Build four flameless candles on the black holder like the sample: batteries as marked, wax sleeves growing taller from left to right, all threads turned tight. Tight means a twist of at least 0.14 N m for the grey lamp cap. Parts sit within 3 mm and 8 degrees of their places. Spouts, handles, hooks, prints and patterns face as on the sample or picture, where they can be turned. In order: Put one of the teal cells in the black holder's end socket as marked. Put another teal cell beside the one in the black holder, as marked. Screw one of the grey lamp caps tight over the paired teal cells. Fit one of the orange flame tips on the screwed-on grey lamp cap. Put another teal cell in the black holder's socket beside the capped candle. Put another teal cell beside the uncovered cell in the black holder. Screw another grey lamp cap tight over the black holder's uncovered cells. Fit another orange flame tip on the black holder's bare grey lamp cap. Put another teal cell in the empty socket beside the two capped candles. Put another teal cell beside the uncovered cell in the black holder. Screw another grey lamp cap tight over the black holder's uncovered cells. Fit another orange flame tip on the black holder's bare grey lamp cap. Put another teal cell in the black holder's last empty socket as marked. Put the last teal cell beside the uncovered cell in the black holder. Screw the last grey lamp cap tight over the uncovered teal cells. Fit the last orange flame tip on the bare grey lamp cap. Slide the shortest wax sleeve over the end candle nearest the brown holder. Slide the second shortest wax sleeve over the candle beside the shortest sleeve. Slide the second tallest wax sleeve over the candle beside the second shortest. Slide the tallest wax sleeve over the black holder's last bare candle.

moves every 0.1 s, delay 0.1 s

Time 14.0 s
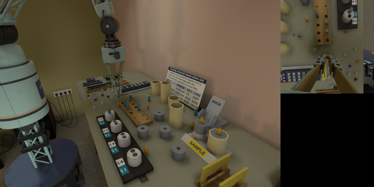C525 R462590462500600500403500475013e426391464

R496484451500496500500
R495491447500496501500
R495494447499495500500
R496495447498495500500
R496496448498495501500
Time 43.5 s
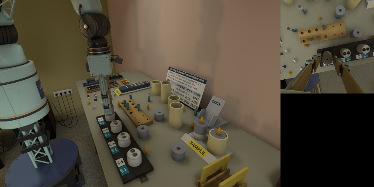C525 R458587407500600500511500401056e417393425

R518475509500486500472
R529484514500483500500
R536495518500483500500
R540504520500483500500
R540506521500483500500
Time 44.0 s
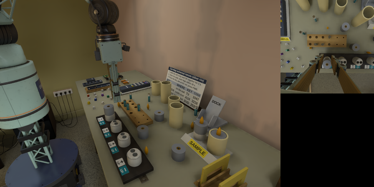C525 R470577413500600500535500406029e417389433

R540508521501484499500
R540509520501484499500
R539510520501483499500
R538512519500483498500
R533514516500484498500
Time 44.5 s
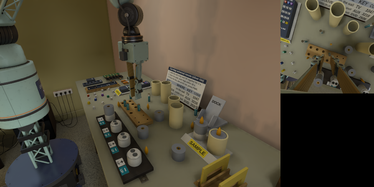C525 R492581423498600500563501422028e429399441

R526514513501484498500
R516514508501487498500
R507510504501491498500
R501505501
R500502499500499498500
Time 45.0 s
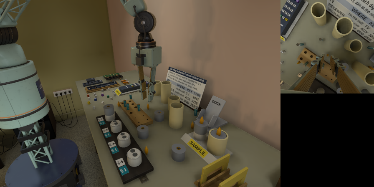C525 R504588429498600500580501440028e437408445

hold
hold
R500500500
hold
hold
R500506500
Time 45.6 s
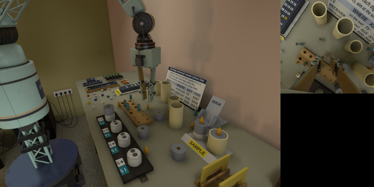C525 R504589429500600500581500442028e437408444

R500513500
R501521500
R500524500
R500520500
R500512500
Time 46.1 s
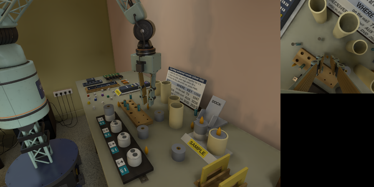C525 R504597429500600500581500442028e441414443

R500505500
hold
hold
R500499500500500500481
hold
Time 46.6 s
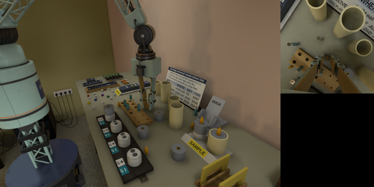C525 R504600429500600500581500442028e442416443

hold
hold
hold
hold
hold
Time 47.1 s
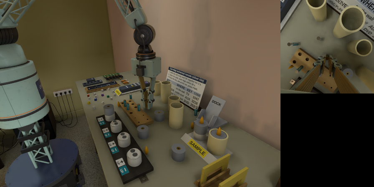C525 R504600429500600500581500442012e442416443

hold
R499494500500496500500
R498485500500492500500
R494472497500488500500
R489465494500486500500
R479464489500485500500
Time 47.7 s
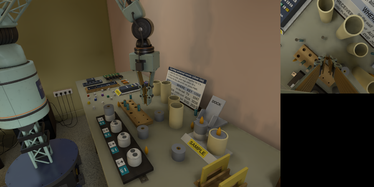C525 R503594429500600500587500451012e438411444

R470470485500485501500
R464478481500485502500
R460484480500484502500
R458489479500484502500
R457491479500485502500
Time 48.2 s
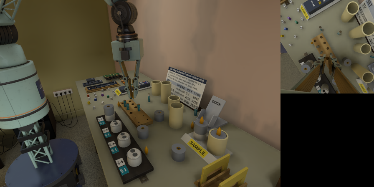C525 R484578420501600500598499482012e424394439

R458494478500485502500
R458496479500485502500
R463499481500485502500
R470503485500485502500
R482508490499488502500
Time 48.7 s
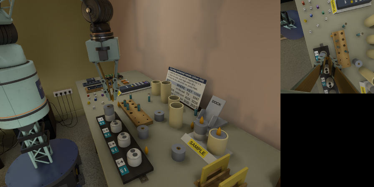C525 R462575409501600500599499511012e412386430

R491509496499492501500
R497506499499496501500
hold
R500500500500500501500
R500500500500500501500
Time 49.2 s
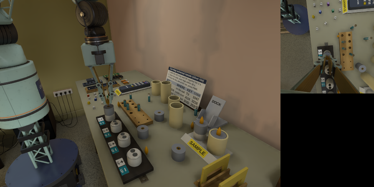C525 R458578407501600500598499522012e412386428

hold
hold
hold
R500502500
R501504500
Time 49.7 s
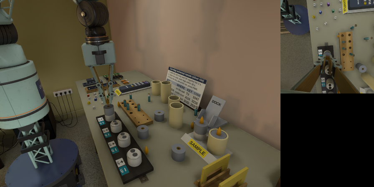C525 R458578407500600500598500522012e412387428

R501505500
R500505500
R500506500
R500506500
R500507500
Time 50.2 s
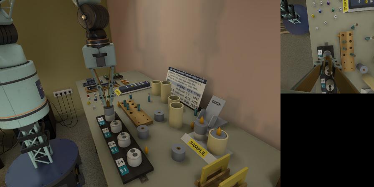C525 R458580407500600500598500522012e414388427

R500509500
R500510500
R500499500
hold
hold
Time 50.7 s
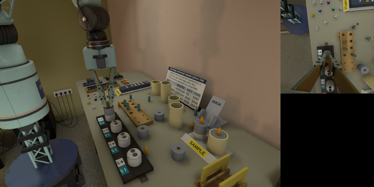C525 R458582407500600500598500522012e414389427

hold
hold
hold
R500500500
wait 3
R500500500500500500513
hold
hold
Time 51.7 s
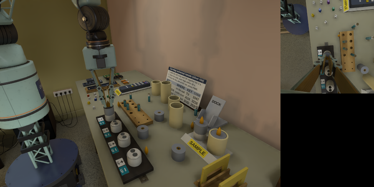C525 R458582407500600500598500522019e414389427

hold
hold
hold
R500492500
R500482501500499500505
R500471502500493500500
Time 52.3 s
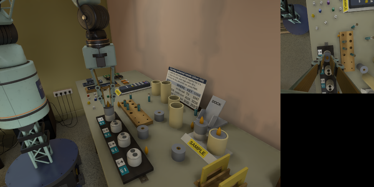C525 R458579407500600500597500522025e414388427

R502467505500488500500
R509474515500485500500
R516488526500485501500
R521506532500485501500
R520518532501484501500
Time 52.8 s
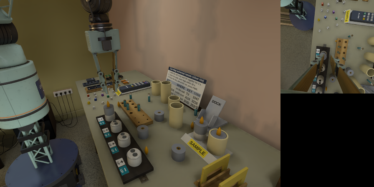C525 R463567415500600499589500545030e407380435

R519524531501484500500
R518526529501485499500
R515524526501485499500
R512522519501485499500
R508516512501488499500
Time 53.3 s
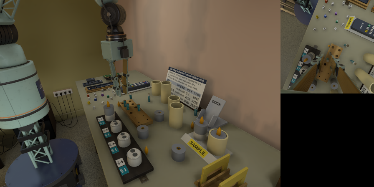C525 R473580430499600499572501569030e420389444

R504511506501492499500
R501505503501496499500
hold
hold
hold
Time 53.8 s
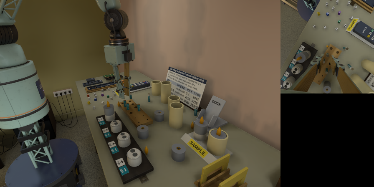C525 R474584433500600500564500576030e424393445

hold
R501505500
R501511500
R501518500
R500520501
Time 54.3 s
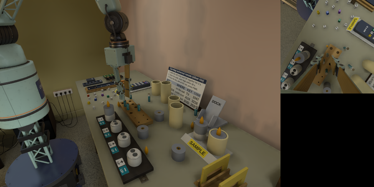C525 R475587433500600500565500576030e426395445

R500517501
R500510500
hold
hold
hold
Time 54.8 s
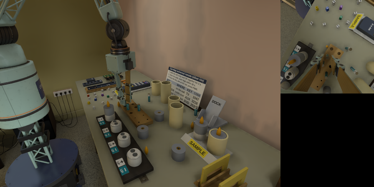C525 R475593433500600500565500576030e430400444

R500500500500500500481
hold
hold
hold
hold
hold
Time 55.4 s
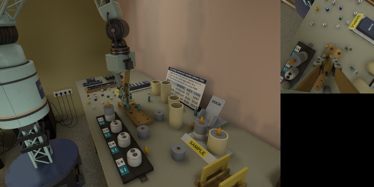C525 R475593433500600500565500576013e430400444

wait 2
R500494500500498500500
R499486500500496500500
R499476498500492500500
R500470493500487500500
R500468484500485500500
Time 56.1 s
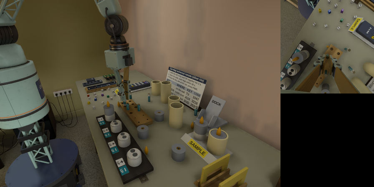C525 R475589433500600500561500579013e427396444

R499471476500485500500
R498480468500485501500
R498488463500484501500
R498495460500485500500
R498499459499485500500
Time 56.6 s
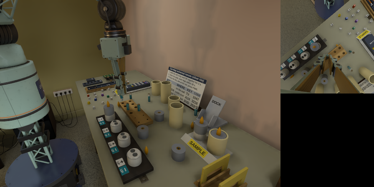C525 R474574418500600500533499594013e417388437

R497502459499485500500
R498503460499485500500
R498504460499485500500
R498506462498485500500
R498509467498485500500
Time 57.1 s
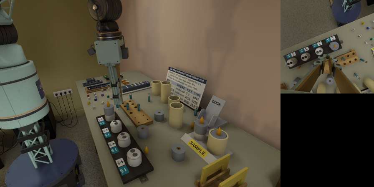C525 R472574398500600501507499600013e414391422

R498511476499485500500
R500510485499488500500
R500509493498492500500
hold
hold
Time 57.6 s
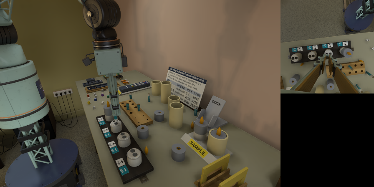C525 R471580384500600501480499598013e415396414

hold
R500500500
R500501500
R500502500
R499504500
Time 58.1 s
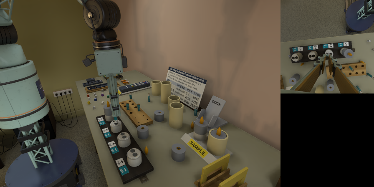C525 R471580384500600500479500598013e415396415

R499505500
R500505500
R500505500
R500506500
R500506500
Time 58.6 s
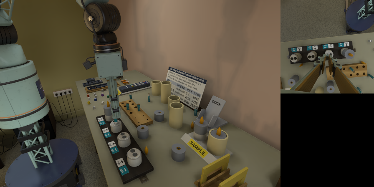C525 R471583384500600500480500598013e417397414

R500506500
R500506500
R500505500
R500505500
R500505500
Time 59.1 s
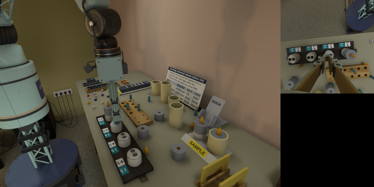C525 R471586384500600500480500598013e418400413

R500506500
R500505500
R500505500
R500505500500500500512
R500504500
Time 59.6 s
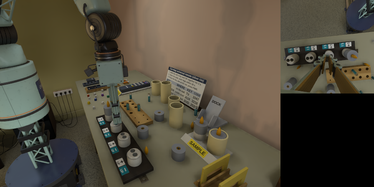C525 R471589384500600500480500598013e420402412

hold
hold
hold
hold
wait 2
R500493500500499500500
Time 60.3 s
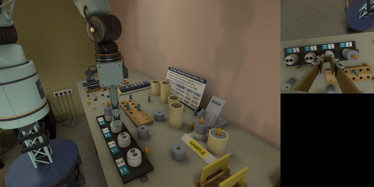C525 R471590384500600500480500598025e420402412

R500484501500497500505
R501471506500492500500
R502464512500488500500
R502467527500486500500
R504477540501486500500
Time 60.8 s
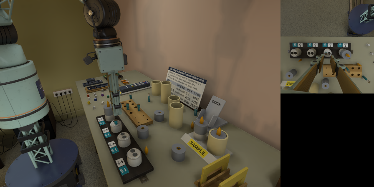C525 R471579387500600500469501595030e415394417

R505491548501487501500
R505501550500487501500
R505507551501486501500
R505508551501486500500
R506509550501486500500
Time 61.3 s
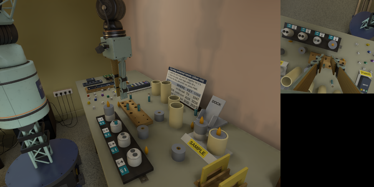C525 R474574415500600499443501582030e416388434

R505508551502486500500
R505508550502487500500
R505509550502487500500
R505510550501486500500
R504510548501486500500
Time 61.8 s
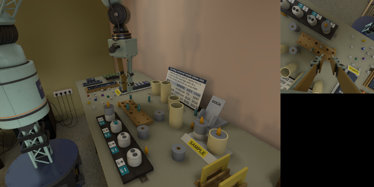C525 R478579442500600499423501564030e423390451

R504511543502487500500
R503511534502487500500
R502510521502489500500
R501507511502493500500
R501505503502497500500
